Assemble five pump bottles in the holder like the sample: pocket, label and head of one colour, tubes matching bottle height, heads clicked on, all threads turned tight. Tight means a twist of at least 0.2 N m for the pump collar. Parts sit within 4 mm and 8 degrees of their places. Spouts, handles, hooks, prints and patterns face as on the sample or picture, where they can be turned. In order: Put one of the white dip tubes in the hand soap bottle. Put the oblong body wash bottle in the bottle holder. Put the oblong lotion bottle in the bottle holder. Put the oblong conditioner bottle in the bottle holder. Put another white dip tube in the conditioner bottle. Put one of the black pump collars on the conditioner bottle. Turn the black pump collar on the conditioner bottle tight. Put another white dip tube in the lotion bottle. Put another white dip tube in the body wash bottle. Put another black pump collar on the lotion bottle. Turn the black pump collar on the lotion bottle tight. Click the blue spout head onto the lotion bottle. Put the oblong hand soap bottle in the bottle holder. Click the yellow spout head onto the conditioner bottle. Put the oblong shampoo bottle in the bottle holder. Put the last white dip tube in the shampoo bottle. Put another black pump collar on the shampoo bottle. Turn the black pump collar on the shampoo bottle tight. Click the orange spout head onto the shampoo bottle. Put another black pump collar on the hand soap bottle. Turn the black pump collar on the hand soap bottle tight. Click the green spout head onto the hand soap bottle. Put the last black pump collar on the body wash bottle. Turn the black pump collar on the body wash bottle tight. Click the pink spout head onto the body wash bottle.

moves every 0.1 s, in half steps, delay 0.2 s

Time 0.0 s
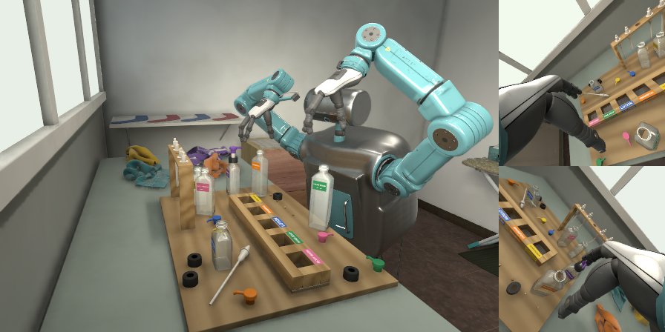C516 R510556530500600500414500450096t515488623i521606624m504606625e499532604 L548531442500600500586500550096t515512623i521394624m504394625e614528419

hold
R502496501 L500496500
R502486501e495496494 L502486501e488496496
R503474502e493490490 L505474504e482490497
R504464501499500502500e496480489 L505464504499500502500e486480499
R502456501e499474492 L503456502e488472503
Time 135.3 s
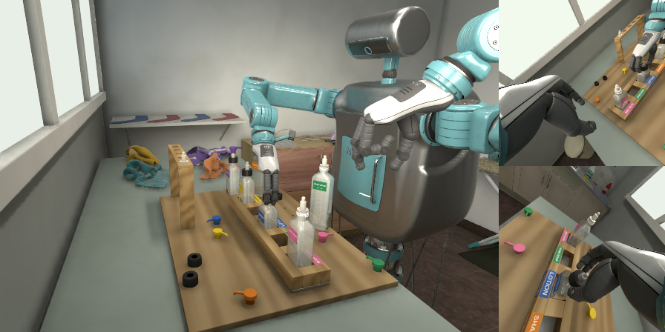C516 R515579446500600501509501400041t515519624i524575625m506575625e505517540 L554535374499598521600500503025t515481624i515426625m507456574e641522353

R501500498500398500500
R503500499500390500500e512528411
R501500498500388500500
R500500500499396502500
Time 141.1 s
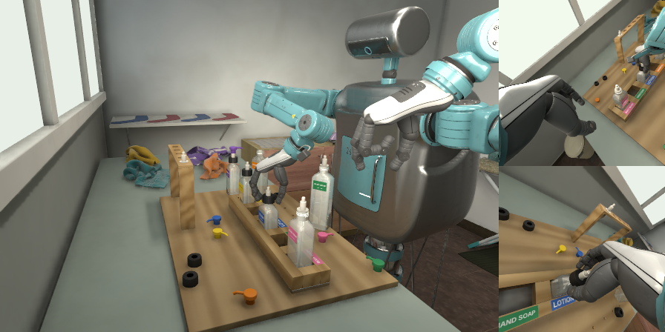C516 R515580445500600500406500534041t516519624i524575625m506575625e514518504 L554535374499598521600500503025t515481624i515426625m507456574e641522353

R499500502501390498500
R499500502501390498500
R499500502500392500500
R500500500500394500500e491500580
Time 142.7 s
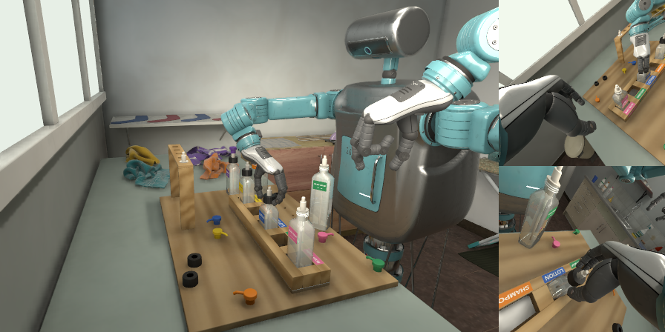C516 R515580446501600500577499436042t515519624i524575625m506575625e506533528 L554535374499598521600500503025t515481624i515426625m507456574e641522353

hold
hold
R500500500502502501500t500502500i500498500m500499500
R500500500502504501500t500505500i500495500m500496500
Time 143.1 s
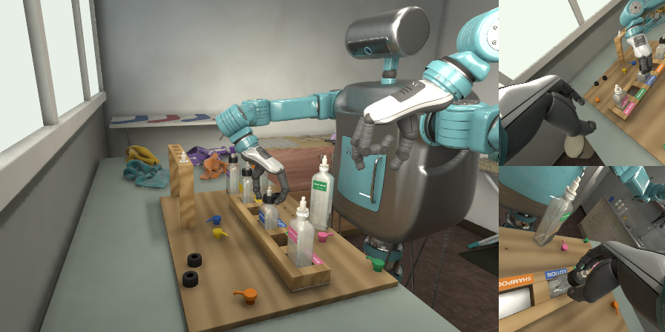C516 R515580446500600499587499451042t515519624i524575625m506575625e507533523 L554535374499598521600500503025t515481624i515426625m507456574e641522353

R500500500500506500500t500505500
R500502500500508500500t500505500i500495500m500496500
R500502500500510500500t500504500i500495500m500496500
R500500500500518500500t500504500i500495500m500496500
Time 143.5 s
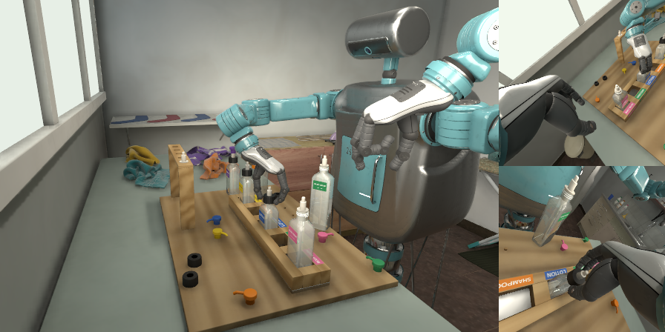C516 R515579445500600500586500448035t515522624i524571625m506572625e507533524 L554535374499598521600500503025t515481624i515426625m507456574e641522353

R499500502500538500500t500499500i499500500m500496501
R497500501500560500500m500496501e492486554
R497502501500578500500m500496501
R500500500500590500500m500494500
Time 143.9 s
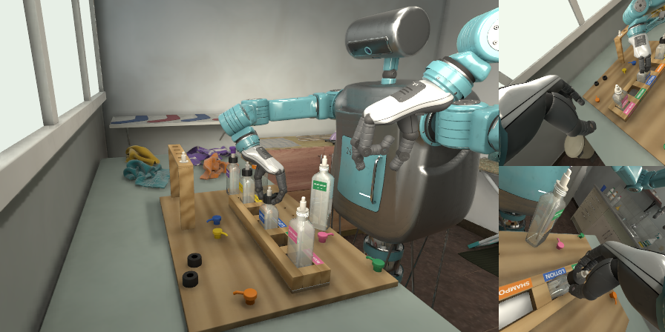C516 R515580445500600500577500436029t514524625i524568626m506568625e506533528 L554535374499598521600500503025t515481624i515426625m507456574e641522353

R502500501498590499500t501507499i500496499m500497498
R502500501498586499500t502519496i499490498m500493496
R502500501500584500500t503530491i499486496m499489494e500492513
R500500500500588500500t503530490i498486496m499487494e500522500
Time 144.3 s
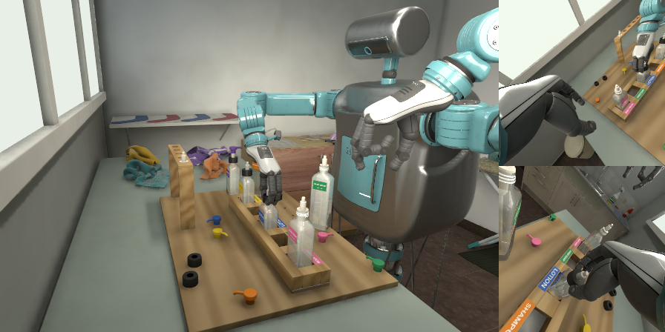C516 R515580446499600500527501404029t514522624i523568625m506564626e505527539 L554535374499598521600500503025t515481624i515426625m507456574e641522353

R498500499498588499500i498485495m499486494
R498498499498580499500i498484495
R499498497498560499500t505528490
R499498497500532500500
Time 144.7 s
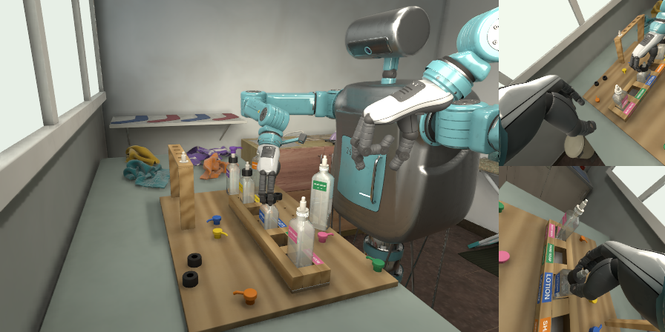C516 R515580446500600501466500406024t514526624i524567625m506564625e505528540 L554535374499598521600500503025t515481624i515426625m507456574e641522353

R498500499
hold
hold
R500500500500524500500
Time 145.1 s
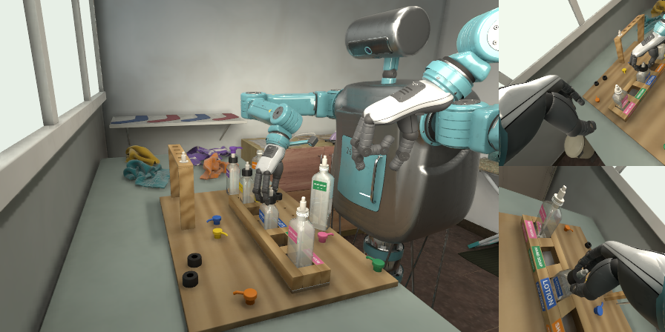C516 R515580446500600500442500419024t514527624i525567625m506564625e505528535 L554535374499598521600500503025t515481624i515426625m507456574e641522353

R500500500500548500500
R503500499499560502500
R501500498499558502500e504498451
R500500500499536502500
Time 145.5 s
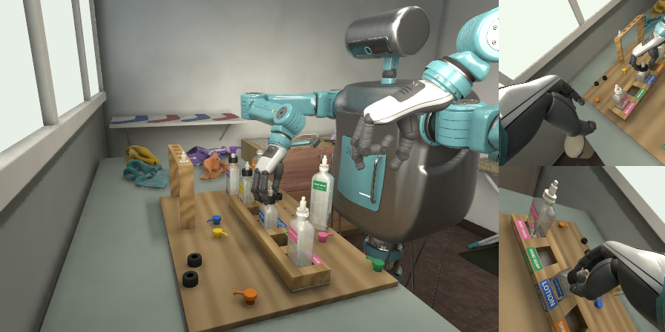C516 R515580446500600500429501429024t513527624i525567625m506564625e505529532 L554535374499598521600500503025t515481624i515426625m507456574e641522353

R500500500500514500500t509528490
hold
hold
Rt511529490
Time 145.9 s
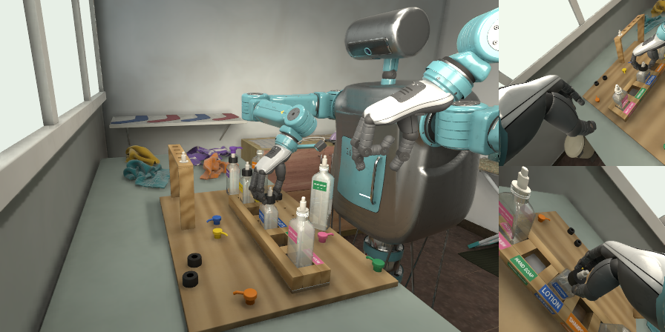C516 R515580446500600500413500450023t510527624i525565625m506564625e506529525 L554535374499598521600500503025t515481624i515426625m507456574e641523353

R498500499500512500500
R500500500500532500500
R500500500500546500500t512529490
R500500500500552500500e511498455
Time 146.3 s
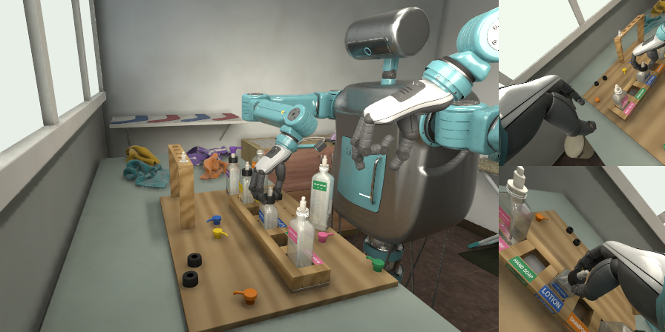C516 R515580446500600500411500455023t510527624i525565625m506564625e506529525 L554535374499598521600500503025t515481624i515426625m507456574e641523353

R500500500500542500500t514529489i496485495
R500500500501522503500e508490477
Rt517529489
hold
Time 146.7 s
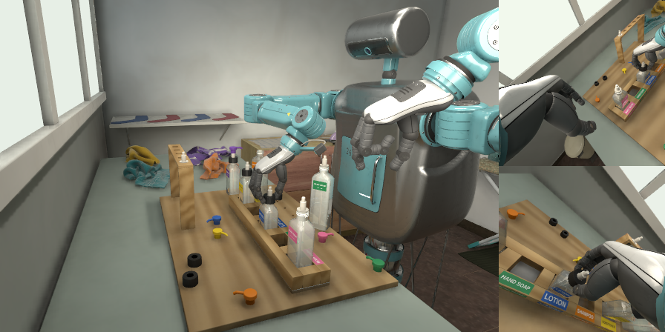C516 R515580446500600500401500484023t508527623i525565625m507564625e508529517 L554535374499598521600500503025t515481624i515426625m507456574e641523353

Rt519529489
Rt515523493i497489496m499489496
Rt505508499i499496499m500496499
Rt500499500i500501500m500501500
Rt500499500i500501500m500501500
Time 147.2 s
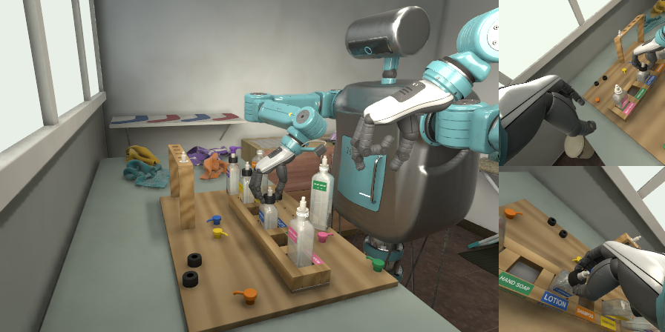C516 R515580446499600500401499484023t508527623i524565625m506565625e509528516 L554535374499598521600500503025t515481624i515426625m507456574e641522353

R500500500t501499500i500502500m500501500
Rt502498500i500503500m500502500
Rt503495500i500506500m500505500
Rt506490500i499511500m500509500
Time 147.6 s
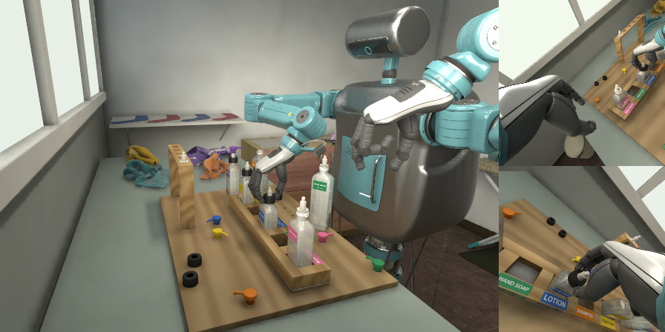C516 R515580446499600500401499485027t506525623i525567625m507566626e509528516 L554535374499598521600500503025t515481624i515426625m507456574e641522353

Rt506493501i499508500m500508500
Rt505496501i499504500
hold
Rt502501500
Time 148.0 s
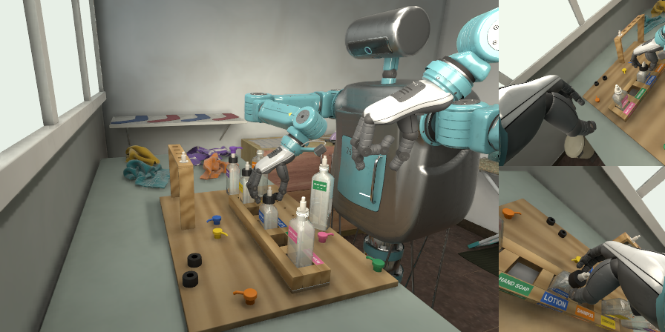C516 R515580446499600500401499485045t512516624i524577625m507575626e509528516 L554535374499598521600500503025t515481624i515426625m507456574e641522353

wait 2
R500498500
R500490500
R500480500
R500466500e500466500
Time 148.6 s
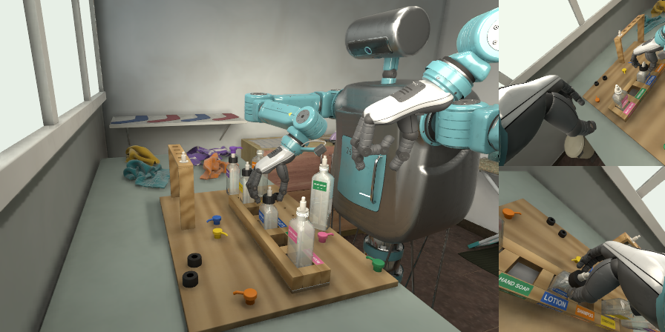C516 R515580446499600500401499485044t515517624i523576625m507576626e509528516 L554535374499598521600500503025t515481624i515426625m507456574e641522353

R500456500e503446499
R500458500501502498500e504448499
R500470500e504462499
R500486500
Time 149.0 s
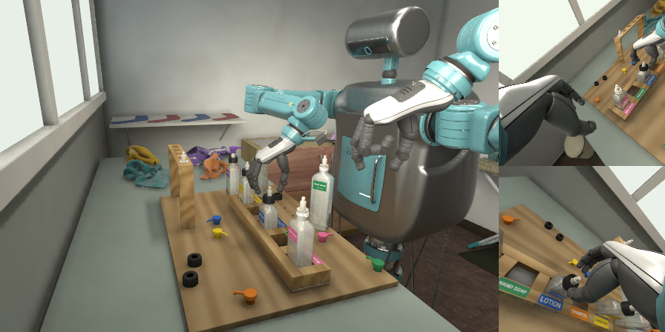C516 R515572446499600500401499485044t515517624i523576625m507576626e509522516 L554535374499598521600500503025t515481624i515426625m507456574e641522353

hold
hold
hold
hold
R501500498e504472499
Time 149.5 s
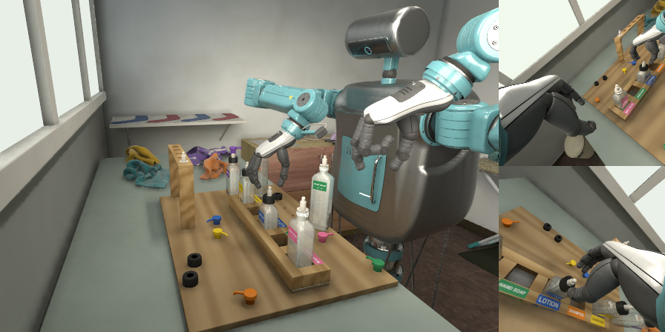C516 R515569446500600500401500486044t515517624i523576625m507576626e509517516 L554535374499598521600500503025t515481624i515426625m507456574e641522353

Re511442498
Re517428495
Re523428495
Re528428493
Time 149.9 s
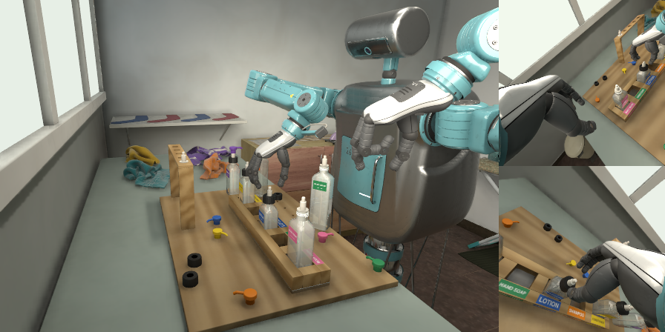C516 R515570446500600500401500486044t515517624i523576625m507576626e510511515 L554535374499598521600500503025t515481624i515426625m507456574e641523353

Re530432493
hold
hold
hold
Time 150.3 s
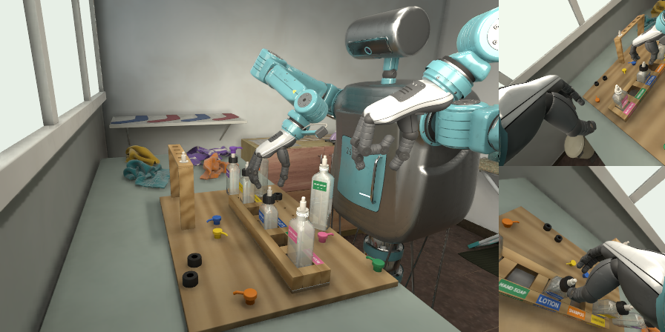C516 R515569446500600500401500486044t515517624i523576625m507576626e516496514 L554535374499598521600500503025t515481624i515426625m507456574e641522353

hold
hold
R489496507499504502500t500503500i500498500m500497500
R476492513499510502500t501504500i500499500m500498499e500490513
R456486523500520500500t501513498i500494499m500493498
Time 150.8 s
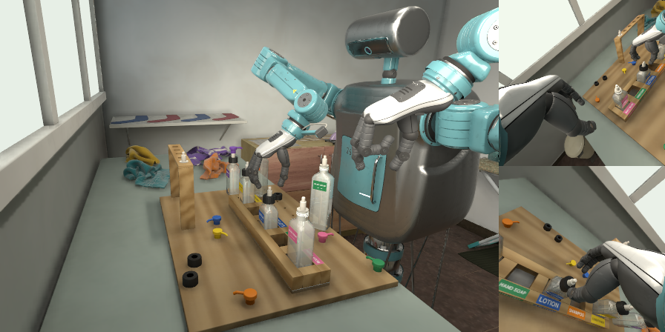C516 R515569446500600500401500486044t515517624i523576625m507576626e517495514 L554535374499598521600500503025t515481624i515426625m507456574e641522353

R441484530500528500500t500501500i500499500m500499500
R431492535500534500500t501510498i500495499m500495499
R431502533500536500500t500495501i500501501m500502501
R434514532500536500500
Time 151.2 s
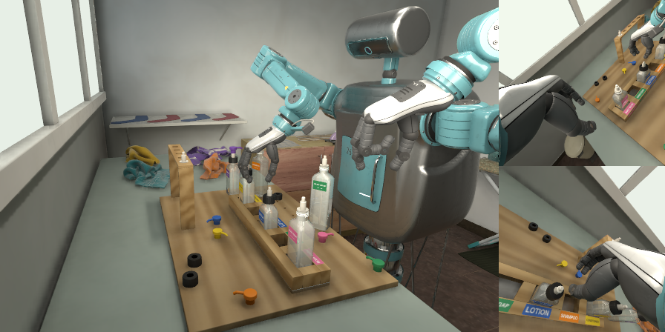C516 R507567450500600500400500499032t516525623i523572625m507571624e516494517 L554535374499598521600500503025t515481624i515426625m507456574e641522353

R438526531500536500500t499494501
R440542532500536500500e491524495
R445554530500534500500e491530490
R449562525499534502500e484550490
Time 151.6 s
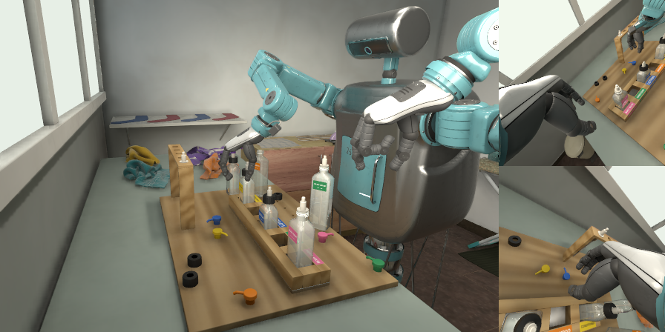C516 R493569457500600500403500525037t515521624i524573626m507573625e513498520 L554535374499598521600500503025t515481624i515426625m507456574e641522353

R454568522499534502500e480572491
R462572518500534500500
R471570515502532501500
R485556507501524503500
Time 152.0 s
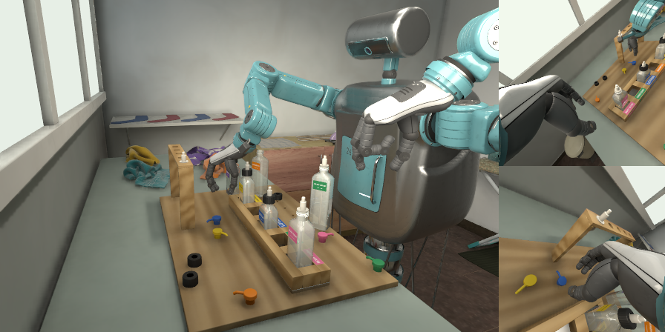C516 R482582462500600500413500549038t515521624i524573626m507573625e510508518 L554535374499598521600500503025t515481624i515426625m507456574e641523353

R495538502499516502500
R500518500
R500506500500502500500
hold
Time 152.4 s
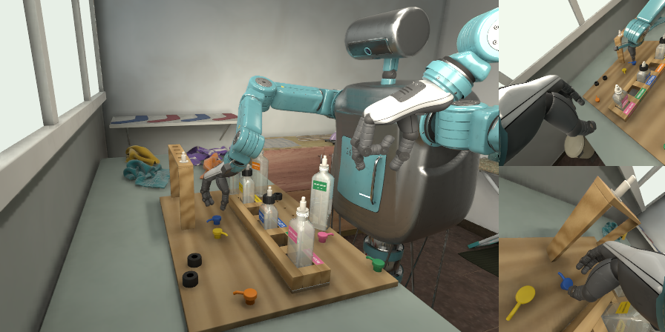C516 R478594465500600500423500564038t515521624i524573626m507573625e509518514 L554535374499598521600500503025t515481624i515426625m507456574e641523353

hold
R500508500
R500518500
R500530500
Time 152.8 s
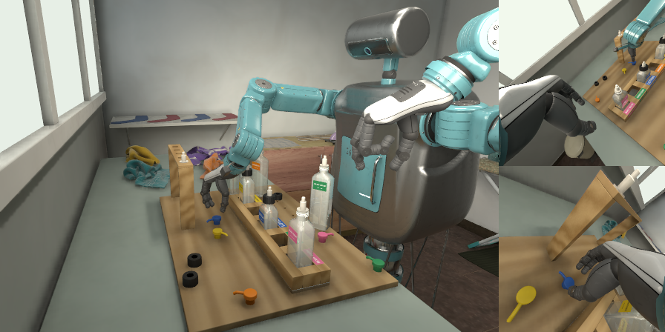C516 R478595465500600500424500565038t515521624i524573626m507573625e509518514 L554535374499598521600500503025t515481624i515426625m507456574e641523353

R500536500e497536501
R500532500e497538501
R499522502e499522502
R500510500
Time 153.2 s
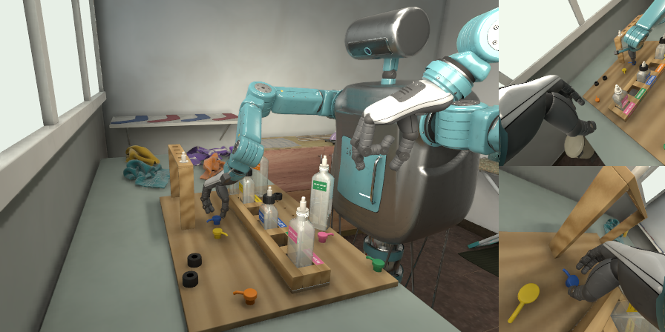C516 R478600464500600500424500564038t515521624i524573626m507573625e509523514 L554535374499598521600500503025t515481624i515426625m507456574e641523353

hold
hold
hold
Rt500505500i500494500m500495500
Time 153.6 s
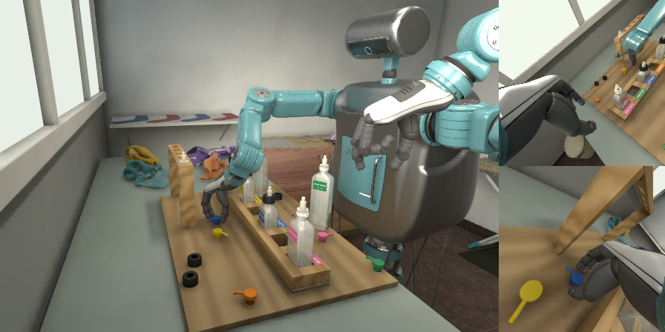C516 R478603464500600500424500564038t515521624i524573626m507573625e509526514 L554535374499598521600500503025t515481624i515426625m507456574e641522353

hold
Rt500505500i500494500m500495500
Rt500504500i500494500m500495500
Rt500504500i500494500m500495500
Rt500504500i500494500m500495500
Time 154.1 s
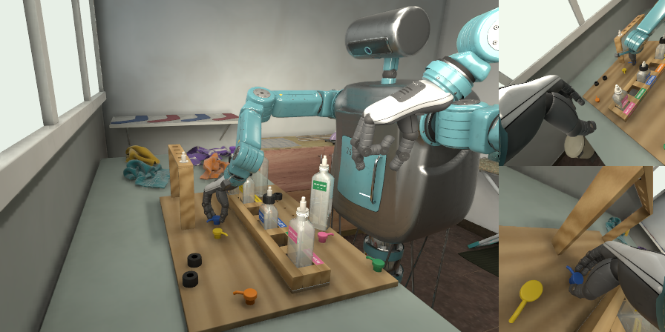C516 R478603464500600500424500564027t515526624i524567626m507568625e509526514 L554535374499598521600500503025t515481624i515426625m507456574e641522353

Rt500504500i500494500m500495500
Rt500503499i500498499m500499499
Rt501510497i499495498m499496498
Rt502517495i499493497m499493497
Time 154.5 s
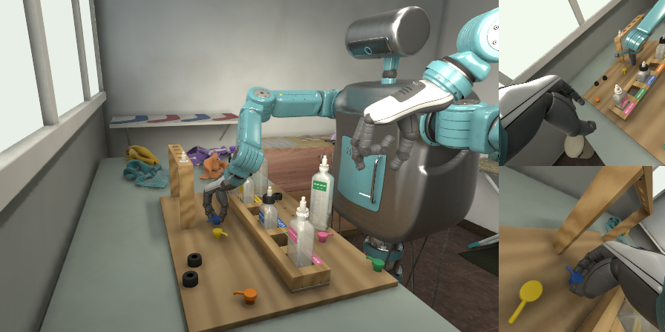C516 R478603465500600500424500564021t515527625i524562626m507563626e509526514 L554535374499598521600500503025t515481624i515426625m507456574e641522353

R500494500t502518495i499491497m499492497
R500480500t501518495i499490497m500491497
R499464502500492500500
R500458500500478500500
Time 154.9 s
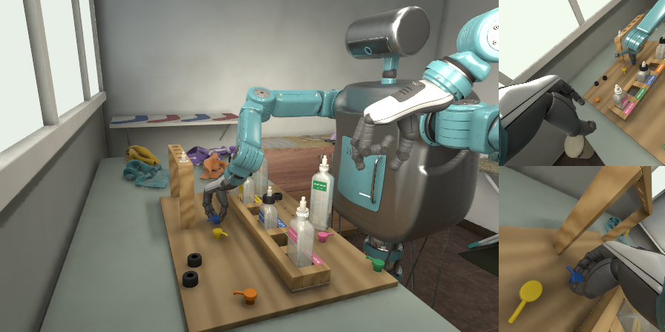C516 R478602465500600500424500564018t515529624i524562625m506563625e509526514 L554535374499598521600500503025t515481624i515426625m507456574e641522353

R500458500500466500500i498491497
R500464500500462500500
R500468500500462500500e495468532
R500470500500462500500e497466533
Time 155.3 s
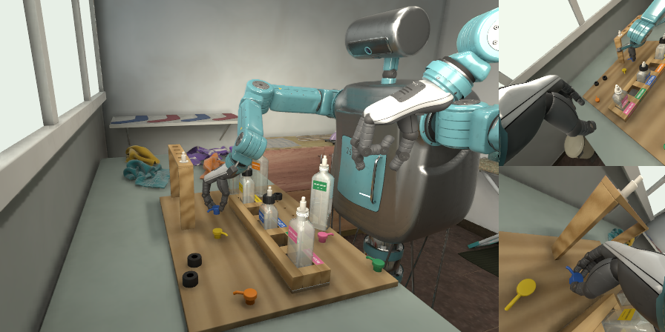C516 R478594465500600500414500550018t515529624i524561625m507563625e508520518 L554535374499598521600500503025t515481624i515426625m507456574e641522353

R500472500500460500500
R503472499500460500500
R505474498501462498500
R508476494501462498500
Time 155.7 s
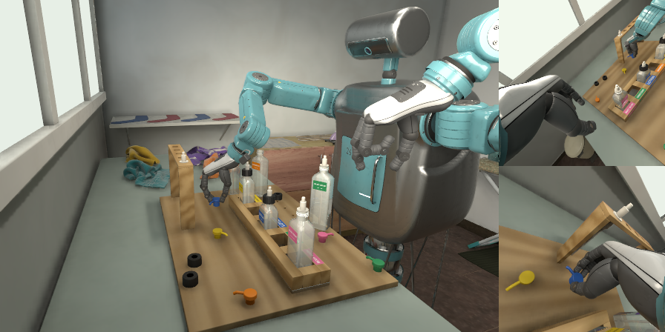C516 R478588465499600500403499524018t515529624i524561625m507563625e507513526 L554535374499598521600500503025t515481624i515426625m507456574e641523353

R511478493498462499500
R511478493498462499500e501482532
R513480494500462500500e502484530
R515482494500462500500e502486530
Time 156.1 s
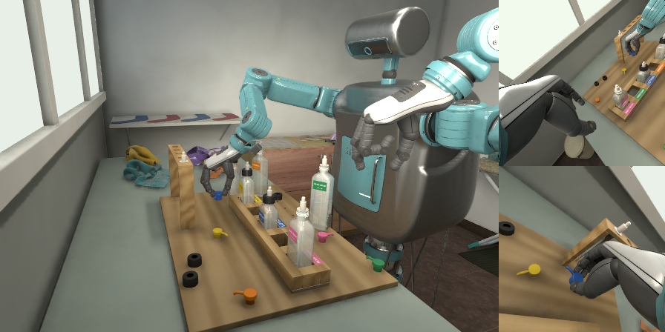C516 R480583463500600500400500496018t515529624i524561625m507563625e507510533 L554535374499598521600500503025t515481624i515426625m507456574e641523353

R517484493500462500500e501490528
R518484491500462500500t503518494e503488527
R518482489500460500500
R518484489500460500500
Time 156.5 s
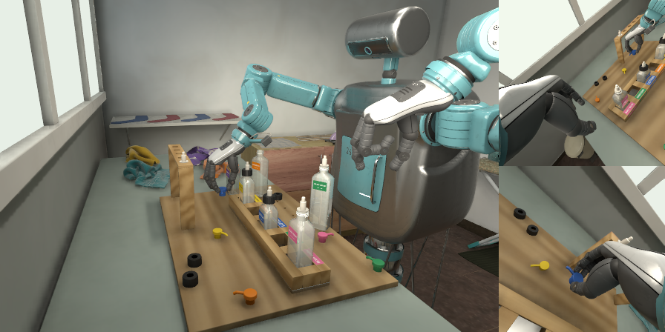C516 R483579462500600500405500469018t515529624i524561625m507563625e507507539 L554535374499598521600500503025t515481624i515426625m507456574e641522353

R518486489500462500500
R520486490499462497500
R523486489499462497500
R523486489500462500500
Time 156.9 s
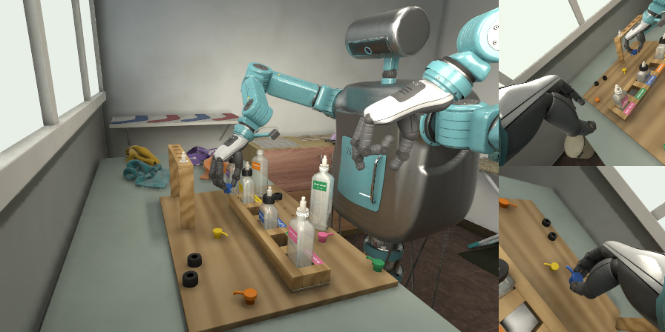C516 R487576460499600500418500443018t516529624i524561625m507563625e508505544 L554535374499598521600500503025t515481624i515426625m507456574e641522353

R523486489500462500500e504492508
R523486489500462500500e504492508
R523486489500462500500e502494505
R524488487500462500500
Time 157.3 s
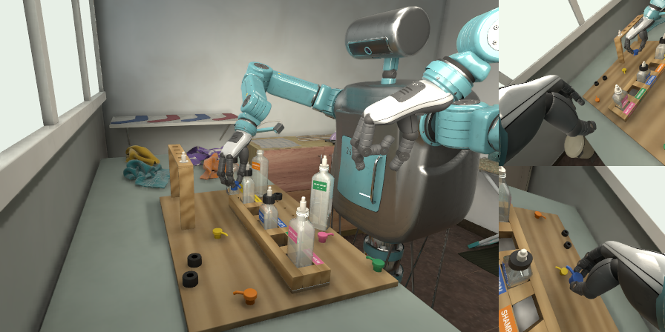C516 R492572457500600500437500423018t516529624i524561625m507563625e509505547 L554535374499598521600500503025t515481624i515426625m507456574e641522353

R524488487500460500500
R523490489500460500500
R521488488500462500500
R523486489500462500500
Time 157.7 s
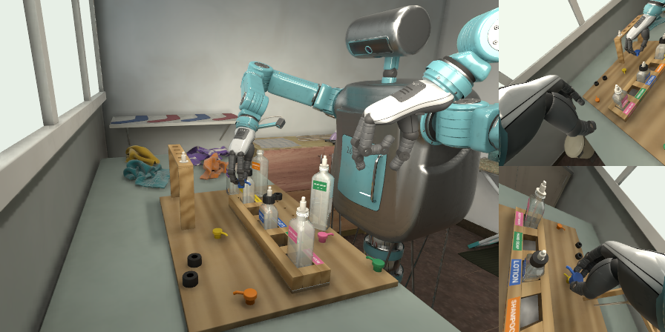C516 R497570455500600500461500408018t516529624i524561625m507563625e509504548 L554535374499598521600500503025t515481624i515426625m507456574e641522353

R525486488500460500500
R525488488500460500500
R524488487500462500500
R523488489501462498500
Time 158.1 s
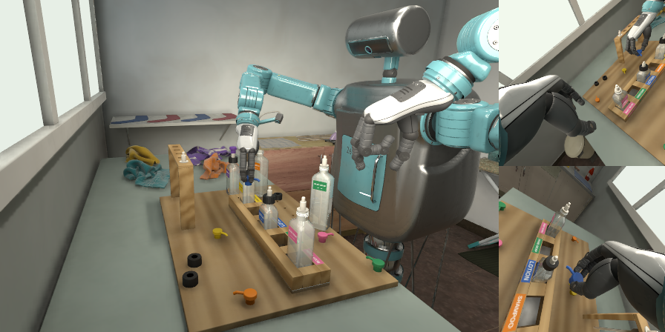C516 R502567452499600500488500401018t516529624i524561625m507563625e508506548 L554535374499598521600500503025t515481624i515426625m507456574e641522353

R523488489500460500500
R524488487500460500500
R524488487500462500500e496512475
R523488489500462500500e497510473
